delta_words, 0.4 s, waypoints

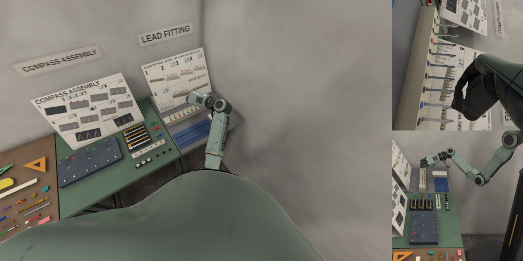R -10 621 658, -7 56 82, -97 -21 7, 0, tips 22 49 129, 25 61 130, 8 53 82, -14 50 72. Base. Head 14 56. Camera 1531, 0 83 56, 100 0 0

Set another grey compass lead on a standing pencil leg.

R right 1 up 2 near 3 tipaway 15 tipleft 3t501504498i501497499m500500498r500501498 B500500500 E499500
